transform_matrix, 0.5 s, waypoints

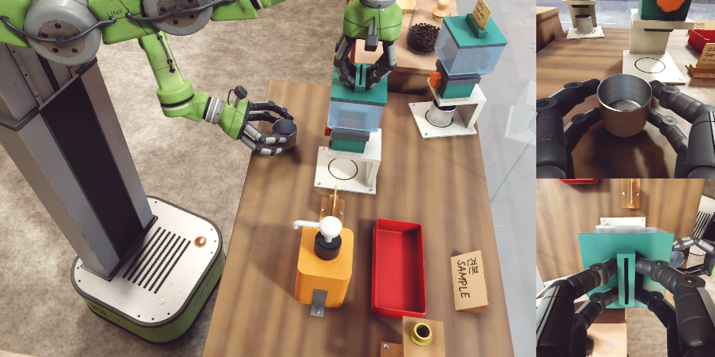R 607 139 275, 0 -1 -100, -95 -30 0, 12, tips 18 -13 147, 18 15 146, -18 15 146, -18 -14 146. L 451 148 41, 91 28 -30, 29 -96 0, 49, tips 18 31 146, 18 -33 146, -18 -33 147, -18 31 146. Base. Camera 746 -523 817, -27 55 -79, 90 44 0
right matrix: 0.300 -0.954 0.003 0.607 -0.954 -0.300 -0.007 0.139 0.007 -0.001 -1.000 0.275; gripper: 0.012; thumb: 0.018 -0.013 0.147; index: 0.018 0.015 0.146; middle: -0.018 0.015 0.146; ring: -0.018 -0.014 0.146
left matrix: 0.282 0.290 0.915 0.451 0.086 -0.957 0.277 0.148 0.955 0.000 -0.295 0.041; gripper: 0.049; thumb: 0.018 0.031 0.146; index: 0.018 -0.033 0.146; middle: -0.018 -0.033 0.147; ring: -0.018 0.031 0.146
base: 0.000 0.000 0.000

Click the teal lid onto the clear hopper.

right matrix: 0.300 -0.954 0.003 0.607 -0.954 -0.300 -0.007 0.139 0.007 0.000 -1.000 0.272; gripper: 0.000; thumb: 0.018 0.000 0.141; index: 0.018 -0.005 0.137; middle: -0.018 -0.005 0.137; ring: -0.018 0.005 0.137
left matrix: 0.282 0.290 0.914 0.451 0.085 -0.957 0.277 0.147 0.956 -0.001 -0.295 0.044; gripper: 0.034; thumb: 0.018 0.017 0.143; index: 0.018 -0.013 0.141; middle: -0.018 -0.013 0.142; ring: -0.018 0.013 0.142
